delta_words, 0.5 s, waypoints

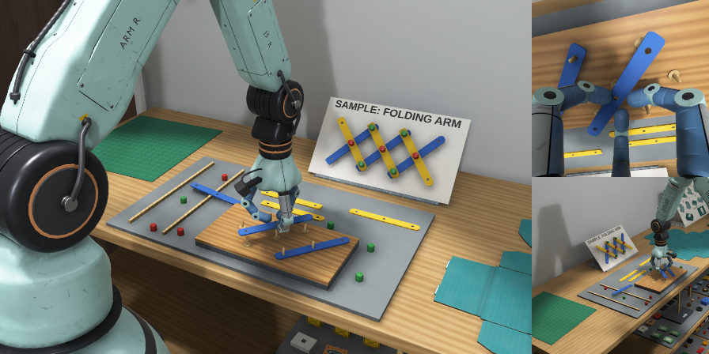R 11 559 852, 0 100 0, -34 0 94, 19, tips 0 -20 133, 13 9 132, -14 10 132. Base. Camera 618, -1 47 88, 100 1 0

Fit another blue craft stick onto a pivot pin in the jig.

R left 1 down 2 near 2 ccw 1 close 4t500504498i501497500m499497500 B500500500
